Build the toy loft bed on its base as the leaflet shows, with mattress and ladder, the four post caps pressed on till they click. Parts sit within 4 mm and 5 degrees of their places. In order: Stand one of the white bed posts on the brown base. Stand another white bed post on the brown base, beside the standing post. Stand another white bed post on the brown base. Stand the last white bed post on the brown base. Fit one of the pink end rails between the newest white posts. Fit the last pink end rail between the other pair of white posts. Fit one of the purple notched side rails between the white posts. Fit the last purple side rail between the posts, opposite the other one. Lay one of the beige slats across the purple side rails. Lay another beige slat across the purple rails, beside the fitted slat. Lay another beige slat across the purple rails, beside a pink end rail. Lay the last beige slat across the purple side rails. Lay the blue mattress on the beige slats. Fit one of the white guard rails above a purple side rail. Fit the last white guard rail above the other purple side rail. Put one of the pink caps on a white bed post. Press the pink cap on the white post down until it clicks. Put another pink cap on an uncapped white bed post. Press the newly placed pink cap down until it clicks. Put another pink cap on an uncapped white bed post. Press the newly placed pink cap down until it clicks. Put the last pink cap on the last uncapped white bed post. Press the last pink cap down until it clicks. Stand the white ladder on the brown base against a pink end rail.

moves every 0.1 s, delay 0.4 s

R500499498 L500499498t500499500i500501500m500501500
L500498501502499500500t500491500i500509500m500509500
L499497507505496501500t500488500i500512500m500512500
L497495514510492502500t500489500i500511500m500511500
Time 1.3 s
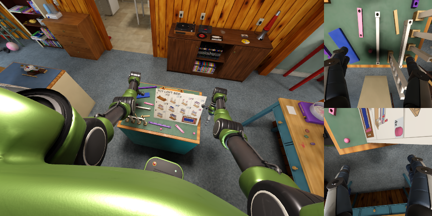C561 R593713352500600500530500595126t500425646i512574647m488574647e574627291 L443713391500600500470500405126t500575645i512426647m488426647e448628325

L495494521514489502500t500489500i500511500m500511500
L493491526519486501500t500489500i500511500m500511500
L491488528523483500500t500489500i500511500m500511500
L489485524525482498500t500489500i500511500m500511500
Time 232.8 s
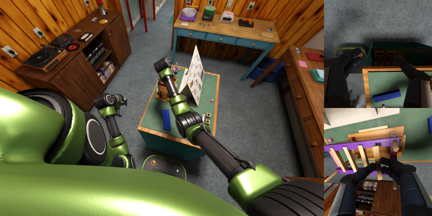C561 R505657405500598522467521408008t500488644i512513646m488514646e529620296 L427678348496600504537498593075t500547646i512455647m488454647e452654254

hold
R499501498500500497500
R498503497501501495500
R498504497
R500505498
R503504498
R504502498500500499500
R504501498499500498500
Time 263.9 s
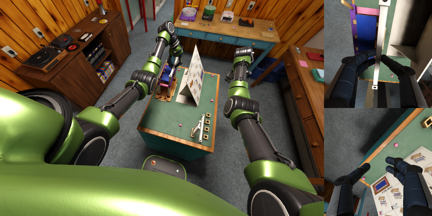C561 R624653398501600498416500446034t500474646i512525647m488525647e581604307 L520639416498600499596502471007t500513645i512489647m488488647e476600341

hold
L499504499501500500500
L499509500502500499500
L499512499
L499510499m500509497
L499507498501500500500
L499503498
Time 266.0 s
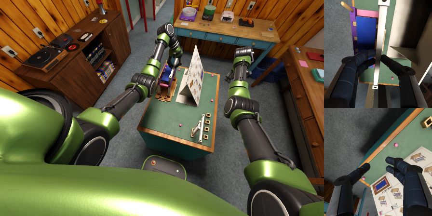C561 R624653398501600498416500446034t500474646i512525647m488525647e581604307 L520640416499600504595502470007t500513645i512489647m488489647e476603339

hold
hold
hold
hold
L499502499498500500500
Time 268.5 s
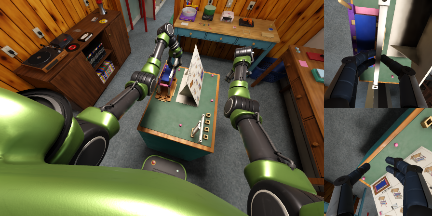C561 R624654398501600498416500446034t500474646i512525647m488525647e581604307 L520641416499600500595501470007t500513645i512489647m488489647e476601340

hold
hold
hold
hold
hold
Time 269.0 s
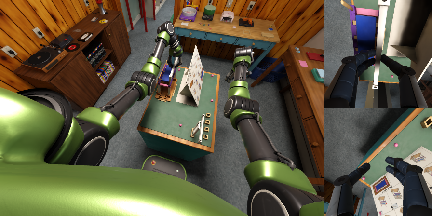C561 R624653398501600498416500446034t500474646i512525647m488525647e581604307 L520640416499600500595501470007t500513645i512489647m488489647e476601340

L499504499
L499508500499500501500
L499510500t500492497m500509496
L499509500
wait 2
L499500498
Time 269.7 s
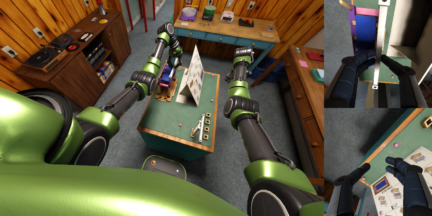C561 R624653398501600498416500446034t500474646i512525647m488525647e581604307 L520641417498600500595502470007t500513645i512489647m488489647e476601341

hold
hold
hold
hold
L500494498
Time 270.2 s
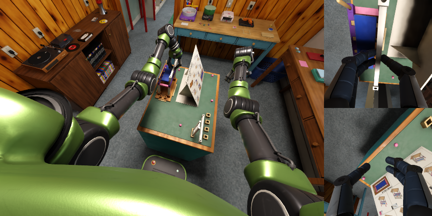C561 R624653398501600498416500446034t500474646i512525647m488525647e581604307 L519644417498600499595502470007t500513645i512489647m488489647e476601341

L500490498501500499500
L500487497502501499500
L499488496503501498500
L499491497503501499500
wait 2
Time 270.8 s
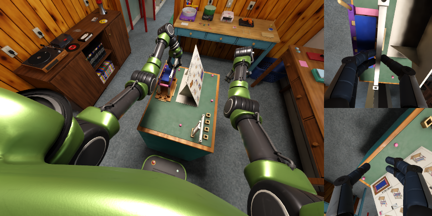C561 R624653398501600498416500446034t500474646i512525647m488525647e581604307 L520642417498600500595501470007t500513645i512489647m488489647e476600341

hold
hold
hold
hold
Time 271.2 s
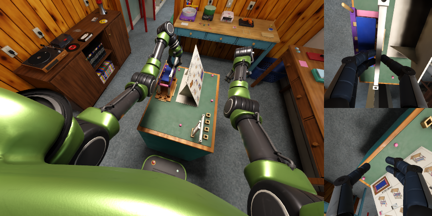C561 R624653398501600498416500446034t500474646i512525647m488525647e581604307 L520639416499600503595501469007t500513645i512489647m488489647e476603340

hold
hold
L499504498499500499500
L499509498498500499500
L499511498
L500510499
L500506499
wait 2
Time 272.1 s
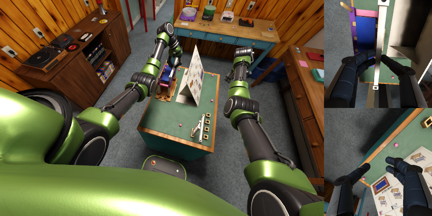C561 R624653398501600498416500446034t500474646i512525647m488525647e581604307 L520641416500600502595501469007t500513645i512489647m488489647e475603340

L499502498
hold
hold
hold
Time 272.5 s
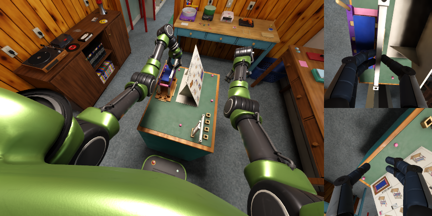C561 R624653398501600498416500446034t500474646i512525647m488525647e581604307 L520643417500600501595500469007t500514645i512489646m488490646e475602340

L499498498
L499494498
L499490498
L499488498501500501500
L499491497
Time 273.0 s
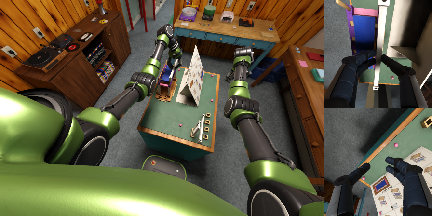C561 R624653398501600498416500446034t500474646i512525647m488525647e581604307 L520643417500600501595500469007t500514645i512489646m488490646e475602340

L499495497
L499498498500500500500
hold
L499499499
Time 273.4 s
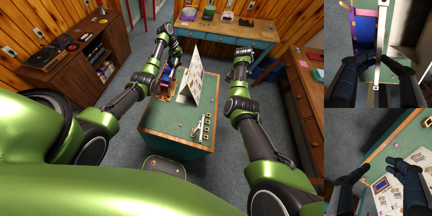C561 R624654398501600498416500446034t500474646i512525647m488525647e581604307 L520641416500600501595500469007t500514645i512489646m488490646e476602340

hold
hold
hold
hold
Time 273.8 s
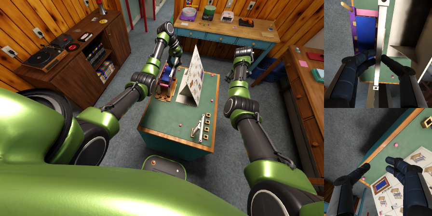C561 R624653398501600498416500446034t500474646i512525647m488525647e581604307 L520640416500600502595501469007t500514645i512489646m488490646e476602340

L498503498
L497508499
L497511499
L498510499
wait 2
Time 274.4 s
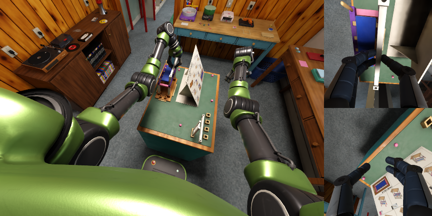C561 R624653398501600498416500446034t500474646i512525647m488525647e581604307 L519640416500600502595501469007t500514645i512489646m488490646e476602340

hold
Lm500507497
hold
hold
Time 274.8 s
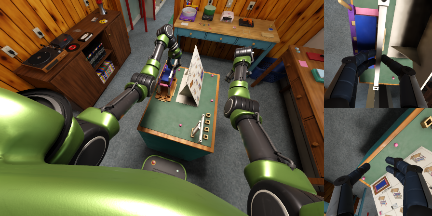C561 R624653398501600498416500446034t500474646i512525647m488525647e581604307 L519643417500600502595501469007t500514645i512489646m488490646e475603340

hold
L500498498
L500494498
L501490498501501500500
L501488498
L501490498
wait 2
